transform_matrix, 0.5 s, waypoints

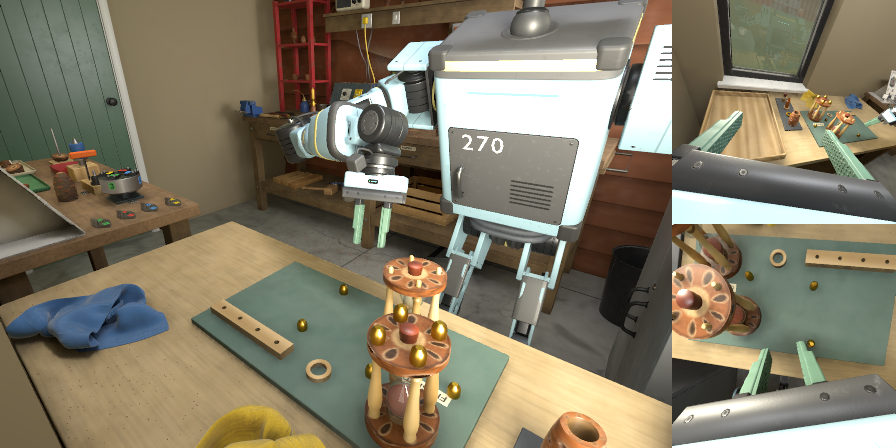R 450 -132 932, 32 10 -94, 31 -95 0, 36. L 297 482 1145, 87 -37 -32, -38 -92 3, 110. Base. Camera 962 191 1230, -72 -57 -40, -62 79 -1
right matrix: 0.895 0.306 0.324 0.450 0.288 -0.952 0.102 -0.132 0.340 0.002 -0.941 0.932; gripper: 0.036
left matrix: 0.311 -0.379 0.871 0.297 -0.095 -0.925 -0.369 0.482 0.946 0.032 -0.324 1.145; gripper: 0.110
base: 0.000 0.000 0.000

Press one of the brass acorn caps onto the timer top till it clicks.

right matrix: 0.917 0.236 0.323 0.452 0.223 -0.972 0.077 -0.187 0.332 0.002 -0.943 0.847
left matrix: 0.312 -0.379 0.871 0.297 -0.095 -0.925 -0.368 0.481 0.945 0.032 -0.325 1.145
